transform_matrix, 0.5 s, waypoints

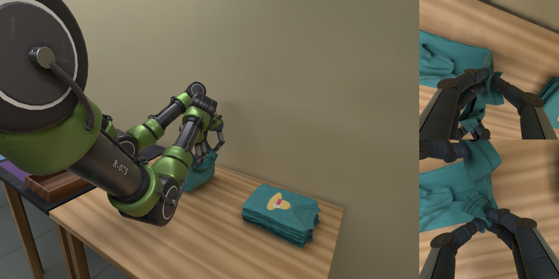R 549 193 137, 20 1 -98, 25 -97 4, 0, tips 0 -12 144, 12 3 146, -12 1 147. L 650 240 137, 2 -3 -100, 58 -82 4, 0, tips 0 9 145, 12 -8 147, -12 -8 146. Base. Camera 117 -500 557, 53 76 -38, 83 -56 3
right matrix: 0.948 0.252 0.196 0.549 0.256 -0.967 0.008 0.193 0.191 0.042 -0.981 0.137; gripper: 0.000; thumb: 0.000 -0.012 0.144; index: 0.012 0.003 0.146; middle: -0.012 0.001 0.147
left matrix: 0.816 0.577 0.021 0.650 0.577 -0.816 -0.033 0.240 -0.002 0.039 -0.999 0.137; gripper: 0.000; thumb: 0.000 0.009 0.145; index: 0.012 -0.008 0.147; middle: -0.012 -0.008 0.146
base: 0.000 0.000 0.000

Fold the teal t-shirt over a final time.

right matrix: 0.945 0.242 0.221 0.532 0.257 -0.965 -0.044 0.229 0.203 0.098 -0.974 0.163; thumb: 0.000 0.011 0.132; index: 0.012 -0.015 0.136; middle: -0.012 -0.019 0.135
left matrix: 0.816 0.575 0.054 0.635 0.578 -0.813 -0.079 0.276 -0.001 0.095 -0.995 0.164; thumb: 0.000 -0.015 0.131; index: 0.012 0.012 0.136; middle: -0.012 0.012 0.137
